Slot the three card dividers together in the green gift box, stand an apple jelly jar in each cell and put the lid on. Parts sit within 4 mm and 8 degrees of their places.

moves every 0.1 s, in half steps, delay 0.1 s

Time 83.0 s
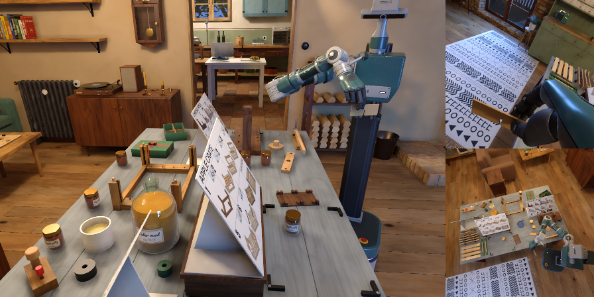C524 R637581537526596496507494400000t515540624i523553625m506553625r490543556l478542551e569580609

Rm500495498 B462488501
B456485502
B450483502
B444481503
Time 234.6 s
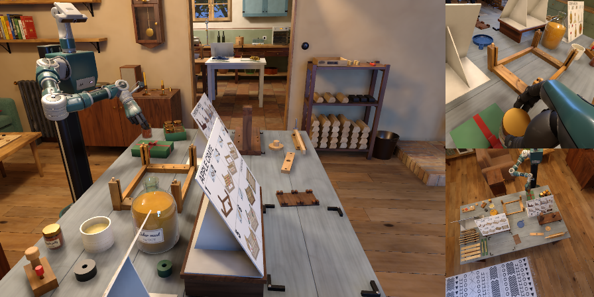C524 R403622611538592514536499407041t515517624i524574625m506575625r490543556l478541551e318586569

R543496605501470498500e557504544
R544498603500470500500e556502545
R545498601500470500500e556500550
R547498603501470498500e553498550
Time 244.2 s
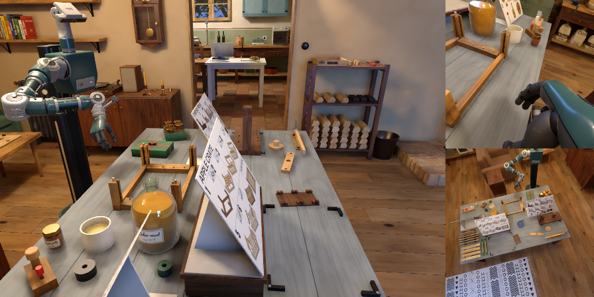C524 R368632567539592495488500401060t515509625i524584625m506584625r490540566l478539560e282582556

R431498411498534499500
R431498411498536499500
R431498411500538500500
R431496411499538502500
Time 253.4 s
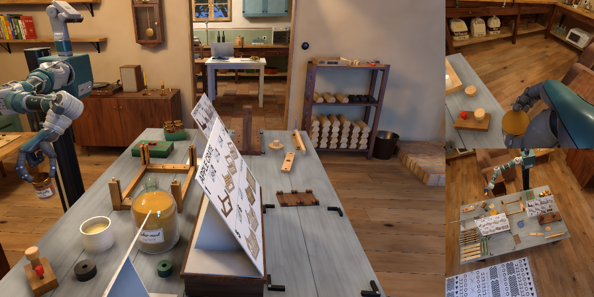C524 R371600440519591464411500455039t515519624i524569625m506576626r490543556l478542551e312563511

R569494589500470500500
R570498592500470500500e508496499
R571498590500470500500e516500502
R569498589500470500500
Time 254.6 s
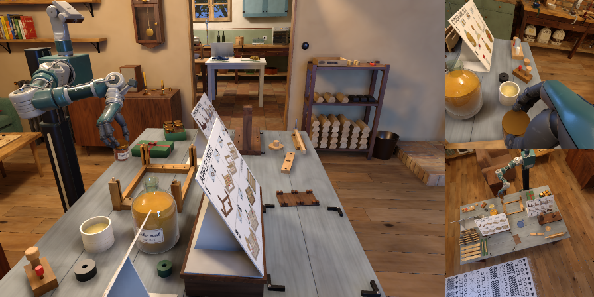C524 R413597494536591481454500411039t515519624i524569625m506576626r490543556l478542551e326567514

R554496600500470500500
R552498603500470500500
R546498604500470500500
R543498605501470498500e539510518
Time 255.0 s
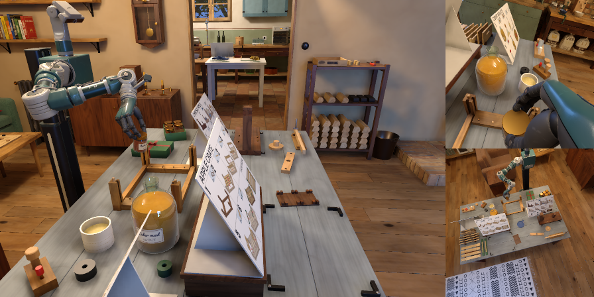C524 R424597515539591489475499403039t515519624i524569625m506576626r490543556l478542551e335569518

R539498607501468498500e540504519
R535496609500468500500
R531498611502470501500
R527498613502470501500
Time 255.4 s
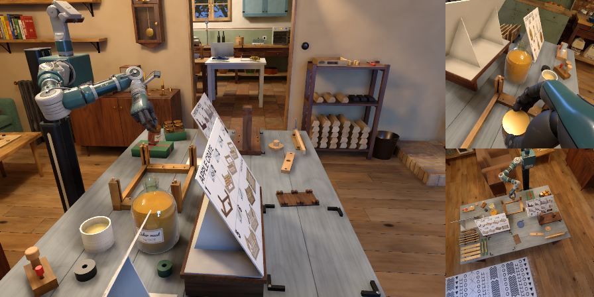C524 R433597536541591498496499400039t515519624i524569625m506576626r490543556l478542551e344571522

R523498612500470500500
R519496612500470500500e542508530
R515496614501470498500t501519496m500485495e541500529
R512498614501470498500
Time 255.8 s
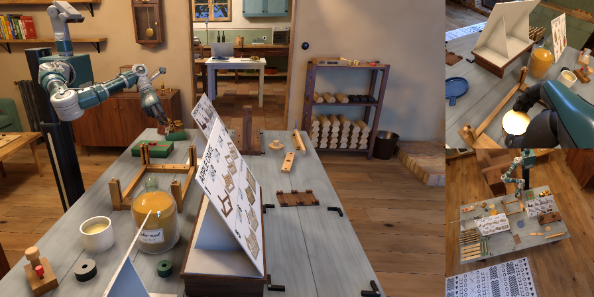C524 R438597559540592507517500402039t515519624i524569625m506576626r490543556l478542551e353574528

R509498615500472500500
R506498615500472500500
R502496617500472500500e543506543
R499498615500472500500e542502545
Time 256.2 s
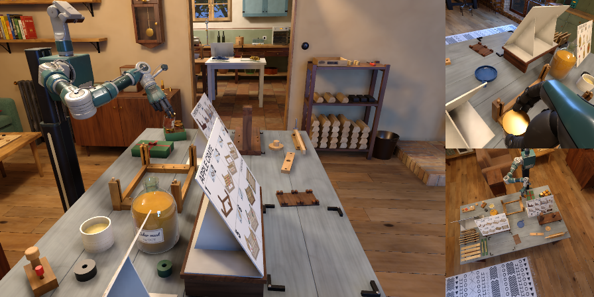C524 R440597583538591515537500407038t515519624i524569625m506576626r490543556l478542551e362575536

R496496615500472500500e541502546
R496498615500472500500e542502552
R495498617501474498500e541504556
R495498614500474500500e538504557
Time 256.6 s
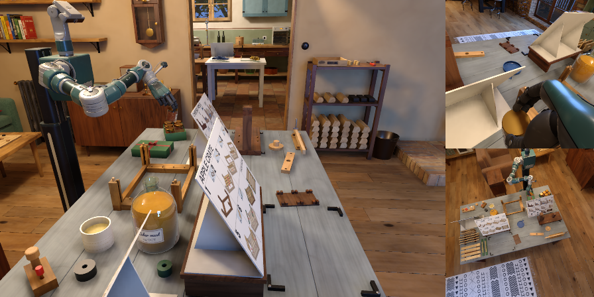C524 R439597606534591522554499416038t515519624i524569625m506576626r490543556l478542551e371575547

R495498614500472500500e536502560
R495496614500472500500e535500562
R495498617501472498500e532500565
R496498615500474500500e532496569
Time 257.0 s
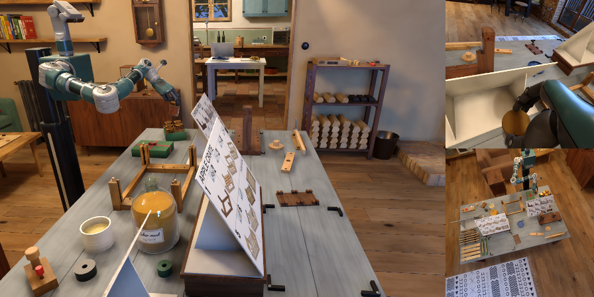C524 R438597630529591528569499428039t515519624i524569625m506576626r490543556l478542551e378576560

R496498615500474500500e527496569
R496504613500474500500e523500568
R496528598501476498500e514514557
R494560577501482498500e504530542
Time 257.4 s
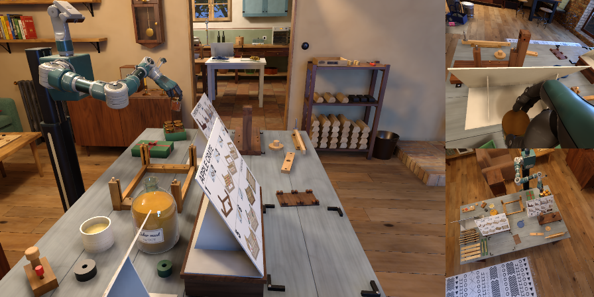C524 R437597653524592533582499442039t515519624i524569625m506576626r490543556l478542551e384575574

R496590544500488500500e494544523
R496604517e485552504
R497602500e481554496
R496590499e483544496
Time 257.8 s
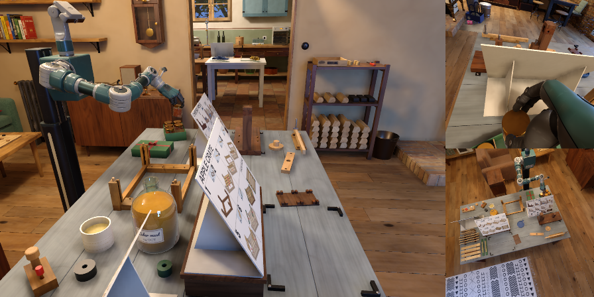C524 R436614664521592534587499450039t515519624i524569625m506576626r490543556l478542551e383583580

R497568500e487532498
R497548500e491522499
R497522500
R497508500
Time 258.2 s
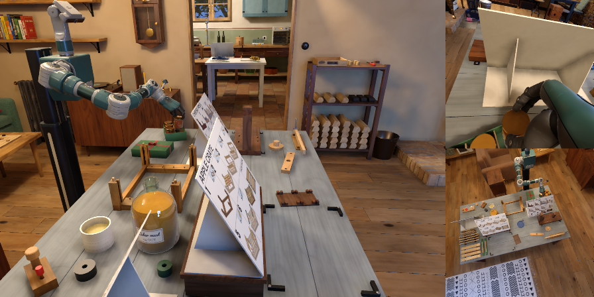C524 R436629664521591535587499450038t515519624i524569625m506576626r490543556l478542551e381590579

hold
hold
hold
hold
hold
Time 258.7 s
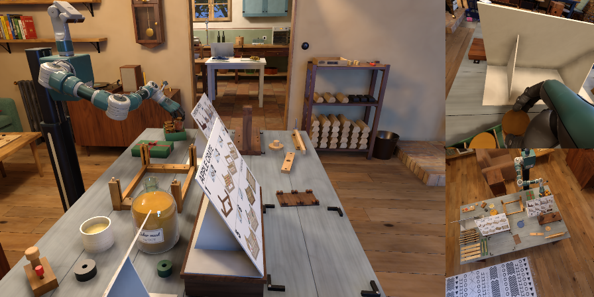C524 R436630664521591535587499450038t515519624i524569625m506576626r490543556l478542551e380591579

R497498500
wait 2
R500500500504500501500
R500500497510502500500
R501500496516502499500
R501500496520500497500
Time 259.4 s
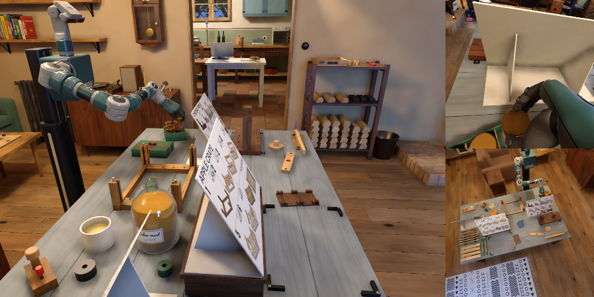C524 R436630663521590539586502449038t515519624i524569625m506576626r490543556l478542551e380592578

R500504497516500499500
R498508499
R499508502503500500500
R499512502
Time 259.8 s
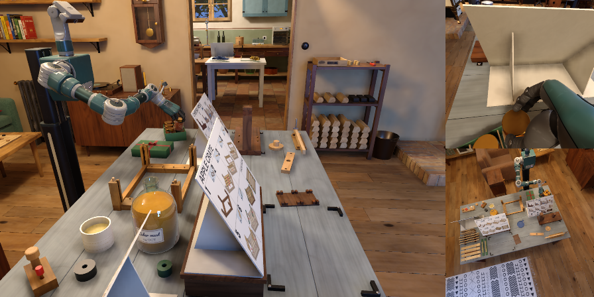C524 R437631663522586547586506450038t515519624i524569625m506576626r490543556l478542551e377595574

R499510502
R499510502
R499510502
R498510503
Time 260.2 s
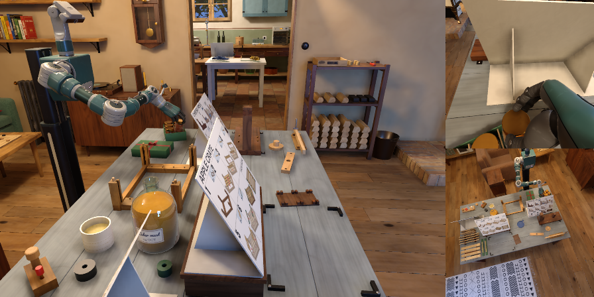C524 R437634663522586547586506450038t515519624i524569625m506576626r490543556l478542551e377596574

R497510500
R497514500e500500500
R499498502e500500500
R496494502t497518496m500484494
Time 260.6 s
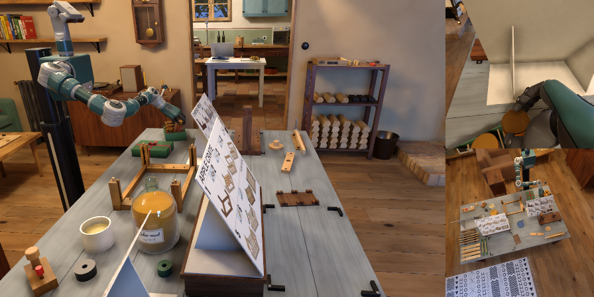C524 R437635663522585547586505450038t517519624i524570625m506576626r490543556l478542551e376596574

hold
hold
hold
hold
R494492501501500496500
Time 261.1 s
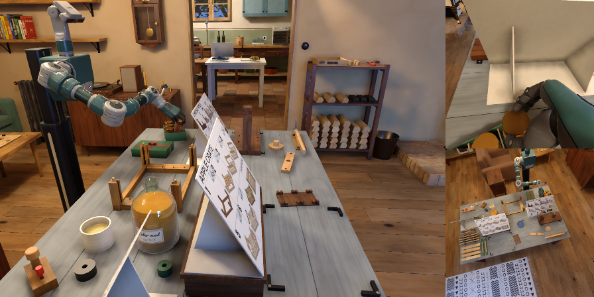C524 R437634663522586547586506450038t515519624i524569625m506576626r490543556l478542551e376597575

R494484501501500488500
R492482501505500479500
R492486501506498475500
R489490502506498475500t501518496i499497499
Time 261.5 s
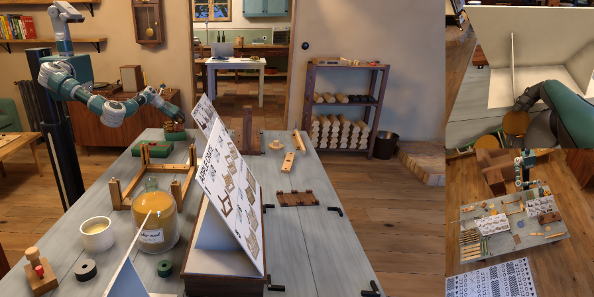C524 R437632663528583548586500450038t514519624i524569625m506576626r490543556l478542551e375597573

R490492503505498479500
R493496503504498488500
hold
R499496502501500498500
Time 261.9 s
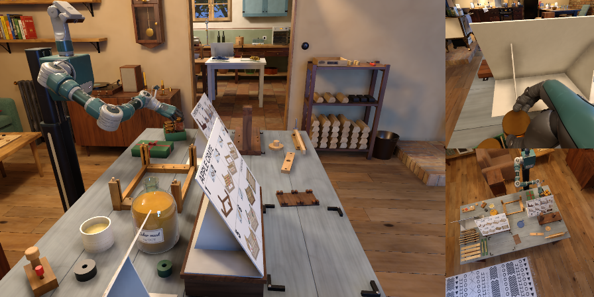C524 R435631663539576552586490450039t514518624i524569625m506575625r490543556l478542551e373601570

R498498503t502519497m500485495
hold
hold
R499498502
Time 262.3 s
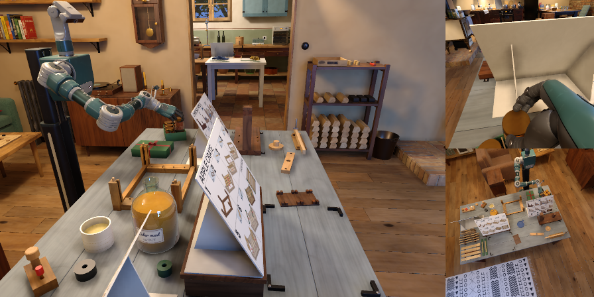C524 R435631663539576552586490450039t514518624i524569625m506575625r490543556l478542551e372601570

hold
R499500502
hold
R499498502
R499498502e504492501
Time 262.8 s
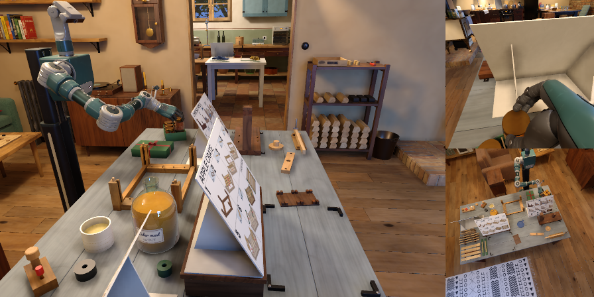C524 R436631663539576552586490450039t515518625i524569625m506575625r490543556l478542551e372601570

hold
R499498502502500501500
R498496499507500505500
R498496499508500506500
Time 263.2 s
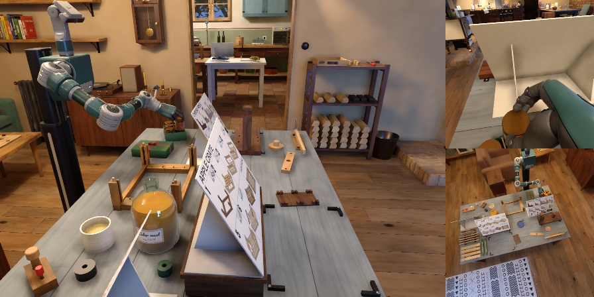C524 R436631663539576553586491450039t515518625i524569625m506575625r490543556l478542551e373600570

R498500499
R499502502
R499504502
R499504502
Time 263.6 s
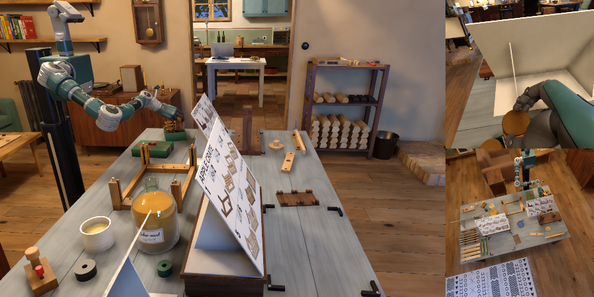C524 R436631663537575555586494450039t515518625i524569625m506575625r490543556l478542551e372600569

R497506500
R497506500
R499506502
R499508502
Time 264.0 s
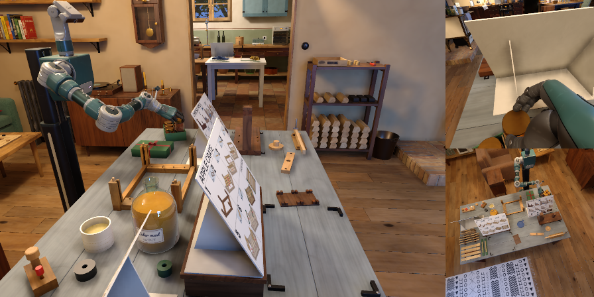C524 R436632663537575555586494450039t515518625i524569625m506575625r490543556l478542551e372601569

R498510503
R496510502
R499510502
R499510502
